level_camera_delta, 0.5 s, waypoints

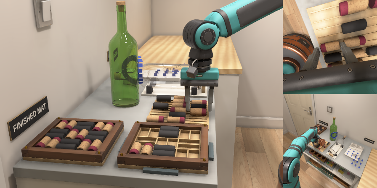R 168 367 958, 0 100 0, -98 0 19, 56. Camera 405, -1 32 95, 100 3 0

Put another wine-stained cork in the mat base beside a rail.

R500500500500501500483
